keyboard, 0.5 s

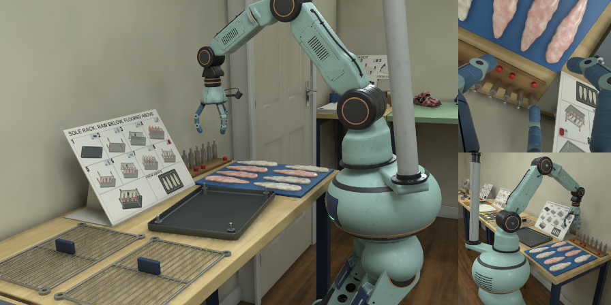R -62 309 1718, 1 100 -1, -52 0 -85, 96, tips 0 -61 147, 46 27 147, -46 27 147. Base. Camera 495, -1 23 97, 100 4 0

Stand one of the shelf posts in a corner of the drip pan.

> a113 f47 w40 e22 x38 thumb 0 14 0 index -15 -9 0 middle 15 -9 0
